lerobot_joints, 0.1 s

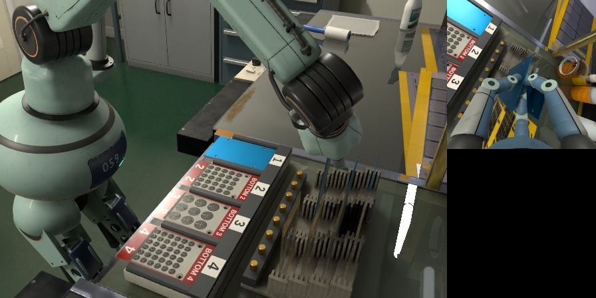R joints 19 41 75 45 76 -37, 571 -30 1007, 5 67 -74, 100 -4 4, 0, tips 0 -7 145, 4 4 146, -6 4 145. Torso joints 284. Base. Camera 613 -677 1428, -29 77 -57, 93 36 1
{"j1.pos": 19.2, "j2.pos": 41.3, "j3.pos": 75.1, "j4.pos": 44.9, "j5.pos": 75.6, "j6.pos": -37.1, "grip.pos": 0, "thumb_x.pos": 0.0, "thumb_y.pos": -7.2, "thumb_z.pos": 145.5, "index_x.pos": 4.2, "index_y.pos": 4.1, "index_z.pos": 145.8, "middle_x.pos": -5.6, "middle_y.pos": 3.9, "middle_z.pos": 145.3, "t1.pos": 284.0, "forward.pos": 0.0, "left.pos": 0.0, "turn_left.pos": 0.0}

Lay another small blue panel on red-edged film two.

{"j1.pos": 14.1, "j2.pos": 38.8, "j3.pos": 75.4, "j4.pos": 34.2, "j5.pos": 79.0, "j6.pos": -35.6, "grip.pos": 25, "thumb_x.pos": 0.0, "thumb_y.pos": 19.2, "thumb_z.pos": 127.1, "index_x.pos": -26.2, "index_y.pos": -14.8, "index_z.pos": 114.9, "middle_x.pos": 24.9, "middle_y.pos": -14.7, "middle_z.pos": 115.3, "t1.pos": 284.0, "forward.pos": -0.1, "left.pos": 0.0, "turn_left.pos": 0.0}
